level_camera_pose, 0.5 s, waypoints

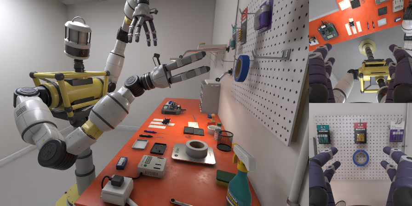R 209 -8 721, 91 -34 -22, -24 0 -97, 165, tips 29 -96 235, 29 95 235, -29 95 235, -29 -95 234. L -79 -166 1204, 0 100 0, -51 0 -86, 202, tips 29 117 235, 29 -117 234, -29 -117 234, -29 117 234. Camera 1333, 0 24 97, 100 0 0
R552498430591466478476500403165t500500500i500500500m500500500r500500500 L480458551500600500449500414202t500500500i500500500m500500500r500500500

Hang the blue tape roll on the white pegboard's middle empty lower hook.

done
